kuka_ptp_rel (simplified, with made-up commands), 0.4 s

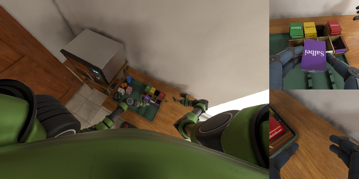R joints 51 9 61 46 -105 -5, 455 -402 104, 66 30 -69, 42 -91 1, 66, tips 0 -42 145, 12 41 146, -12 41 146. L joints -33 -15 93 61 -52 37, 389 -84 146, 59 -47 -66, -63 -78 -1, 42, tips 0 29 145, 12 -29 146, -12 -29 146. Torso joints 795. Base. Head 5 66. Camera 91 4 1017, 40 4 -91, 9 -100 0

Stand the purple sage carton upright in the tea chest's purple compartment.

R: PTP_REL {A1 0.03, A2 -0.03, A3 0.06, A4 0.00, A5 -0.03, A6 -0.01}
R: GRIP(66.6)
L: PTP_REL {A1 -14.85, A2 9.27, A3 -8.78, A4 -14.95, A5 17.82, A6 24.20}
L: GRIP(27.1)
